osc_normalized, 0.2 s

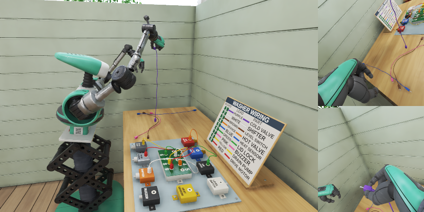R 507 77 578, -19 79 -59, 97 24 1, 3, tips 16 34 124, 16 58 126, 7 45 63, -10 43 56, -22 42 51. L 423 386 379, 0 -1 -100, -85 52 0, 16, tips 15 -25 124, 16 -68 125, 7 -43 74, -10 -40 65, -21 -39 60. Base. Camera 298 -1207 594, 17 93 -32, 98 -18 0

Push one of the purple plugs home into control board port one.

[0.018, -0.214, -0.195, -0.160, -0.038, 0.004, 1.00, 0.004, 0.025, -0.012, 0.006, -0.019, -0.012, 0.000, 0.000, 0.000, 0.000, 0.000, 0.000, 0.000, 0.000, 0.000, 0.000, 0.000, 0.000, 0.000, 0.000, 0.000, 0.68, 0.000, 0.000, 0.000, 0.000, 0.000, 0.000, 0.000, 0.000, 0.000, 0.000, 0.000, 0.000, 0.000, 0.000, 0.000, 0.000, 0.000, 0.000]
